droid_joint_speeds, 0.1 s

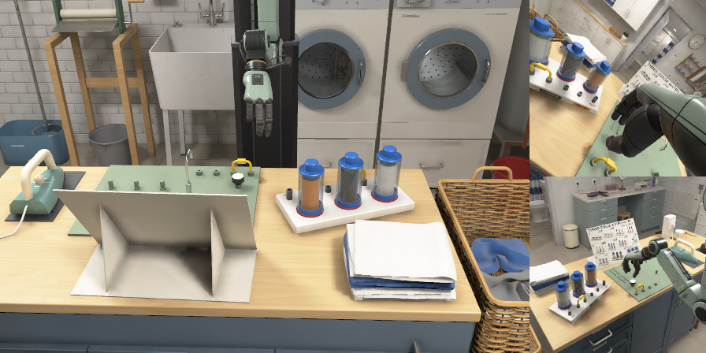R joints 10 -13 132 5 -75 -9, 485 -37 1041, 11 -3 -99, 99 -2 11, 34, tips 19 29 149, 31 83 150, 8 83 150, -13 49 80. Torso joints 819. Camera 1926 -94 1725, -86 3 -51, 5 100 -2

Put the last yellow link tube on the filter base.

[0.60, 0.05, 0.13, 0.21, -0.26, -0.25, 0.70, 0.000, 0.000, 0.000, 0.000, 0.000, 0.000, 0.000, 0.000, 0.000, 0.000, 0.000, 0.000, 0.000]
